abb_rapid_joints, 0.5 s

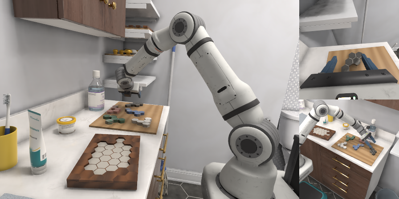R joints 33 34 93 105 -46 111, 534 -496 975, -2 -82 -58, -100 2 0, 78. Torso joints 421. Camera 306 523 1213, 12 -96 -24, -99 -14 6
MoveAbsJ [33.3,34.2,93.5,105.5,-45.9,111.1], vmax, fine, tool0;
g_MoveTo 78.0;
Set_torso [421.0];

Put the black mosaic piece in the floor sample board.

MoveAbsJ [33.5,34.9,93.6,104.7,-45.6,112.1], vmax, fine, tool0;
